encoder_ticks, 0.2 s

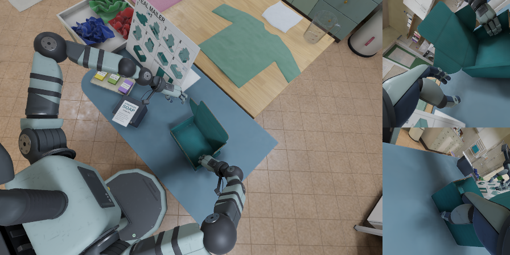R joints 112 20 13 83 -23 -43 -100, 492 -140 874, 1 4 -100, -23 97 4, 3, tips 12 42 103, 17 60 105, 4 57 103, -10 55 101. L joints 125 48 41 107 16 -2 -71, 549 164 993, 15 -13 -98, -73 65 -19, 41, tips 13 -12 104, 20 -65 106, 5 -65 105, -9 -34 56. Torso joints 746. Base. Camera 310 -179 1814, 25 23 -94, 79 -61 6
3328,2270,2200,2996,1792,1556,906,3,12,42,103,17,60,105,4,57,103,-10,55,101,3470,2589,2518,3267,2234,2027,1243,41,13,-12,104,20,-65,106,5,-65,105,-9,-34,56,746,0,0,2048

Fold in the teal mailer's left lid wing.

3303,2263,2199,2982,1797,1558,904,0,18,70,84,17,43,101,3,52,103,-10,54,101,3453,2566,2536,3248,2249,2112,1324,35,13,-15,104,20,-63,106,5,-64,105,-9,-33,56,745,0,0,2048
